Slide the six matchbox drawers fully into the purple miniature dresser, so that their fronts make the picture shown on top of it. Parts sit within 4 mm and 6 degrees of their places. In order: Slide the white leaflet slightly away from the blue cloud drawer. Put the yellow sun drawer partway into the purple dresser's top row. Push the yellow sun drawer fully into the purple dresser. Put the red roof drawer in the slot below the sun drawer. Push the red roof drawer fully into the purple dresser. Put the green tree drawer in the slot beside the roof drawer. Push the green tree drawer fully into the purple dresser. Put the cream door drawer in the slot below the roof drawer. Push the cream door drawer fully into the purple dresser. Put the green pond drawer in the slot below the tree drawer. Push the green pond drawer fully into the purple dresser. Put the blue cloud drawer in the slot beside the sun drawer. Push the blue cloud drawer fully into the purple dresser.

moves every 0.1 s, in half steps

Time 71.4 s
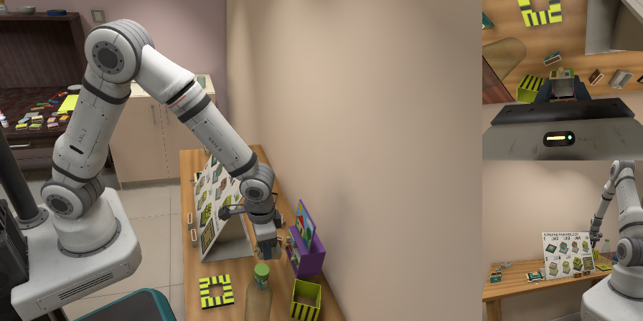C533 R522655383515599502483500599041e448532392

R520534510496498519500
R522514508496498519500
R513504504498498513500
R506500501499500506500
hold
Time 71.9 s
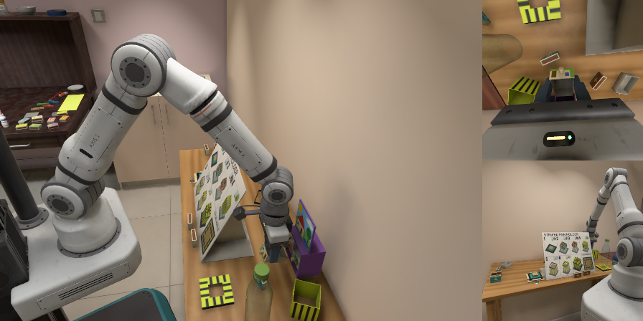C533 R526660384502600500482501598041e458538392

hold
hold
R506498501
R513496502500498500500
R517494503
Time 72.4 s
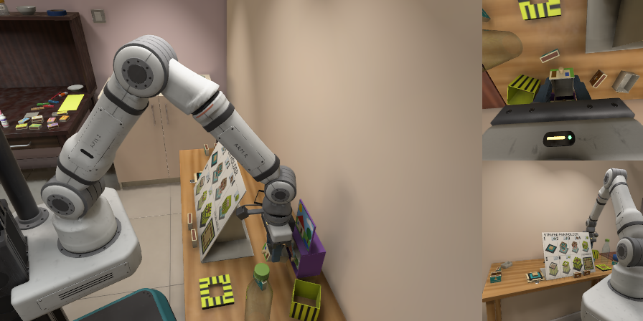C533 R528659385502600500481501598041e459539393

R515494503502500498500
R509494502502500489500
R506494501504500481500
R506496501507500472500
R508500500507500466500
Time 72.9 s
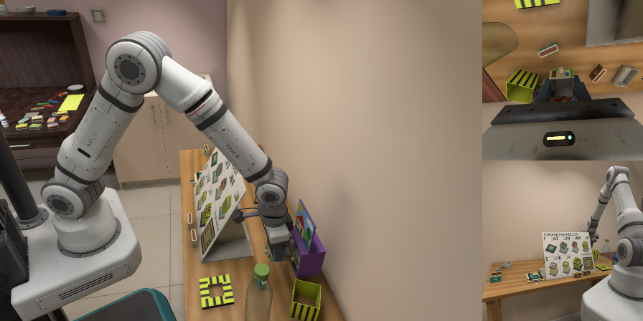C533 R529659385516599503482500598041e456537392

R513504502505500466500
R515506501505500473500
R514502499503500483500
hold
R506498499
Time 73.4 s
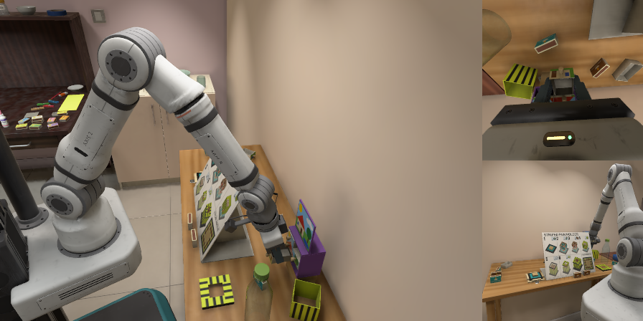C533 R531661385531595506481500598041e453535391

hold
hold
R510498500
R515498501499502496500
R519500502
R521498504
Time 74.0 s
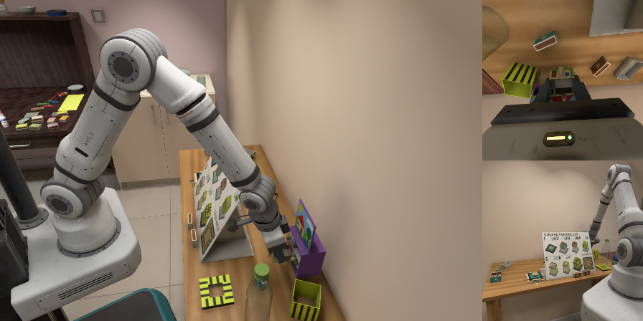C533 R532661386531595506482500598041e454536391

R521498504
R517498503500500498514
R513498502
hold
hold
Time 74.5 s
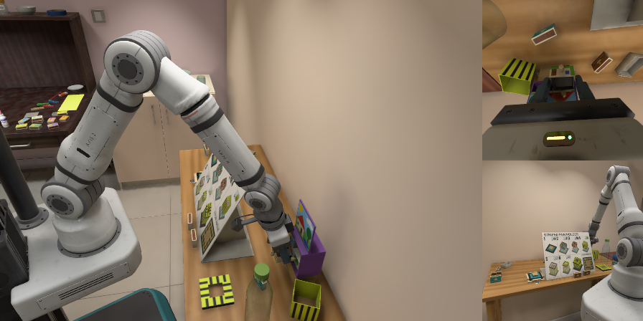C533 R535661386532595505482500598054e455537391

hold
hold
hold
hold
R476500495
R451502489
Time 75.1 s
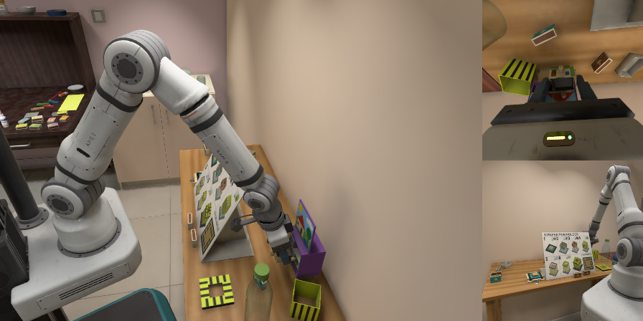C533 R533661386532595505482501598055e454536391

R436502486
R437504482
R459504467
R483500456
R500500461
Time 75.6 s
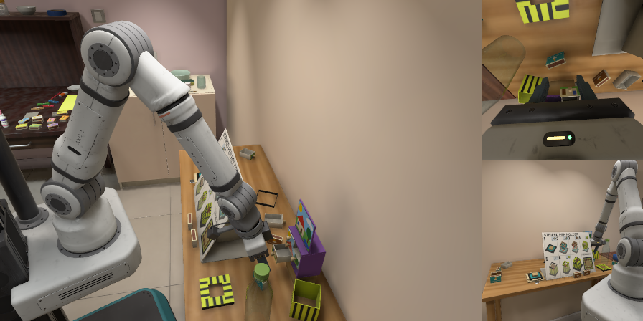C533 R521661380532594506482500598055e448532388

R513500475
R531502494
R548502505
R555500511
R560496513
